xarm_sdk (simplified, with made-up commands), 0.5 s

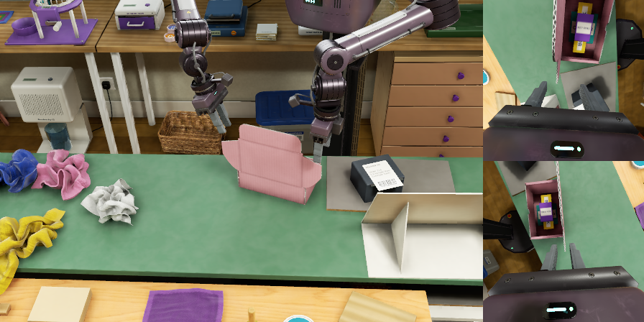R 564 -139 229, -2 37 -93, 100 2 -1, 24. L 543 149 212, 0 -5 -100, -100 -2 0, 65. Base. Camera 1692 515 1203, -67 -36 -65, -43 90 -5
right.set_servo_cartesian([564.5, -138.9, 229.3, -179.5, -21.7, 91.1])
right.set_gripper_position(186)
left.set_servo_cartesian([542.6, 148.9, 212.5, -180.0, -2.9, -88.6])
left.set_gripper_position(500)
base.move(0.0, 0.0, 0.0)

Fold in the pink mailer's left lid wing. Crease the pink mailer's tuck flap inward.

right.set_servo_cartesian([565.6, -120.2, 236.7, -179.1, -32.0, 91.4])
left.set_servo_cartesian([554.6, 145.3, 212.2, -179.9, -2.8, -88.6])
base.move(0.1, -0.2, 0.0)
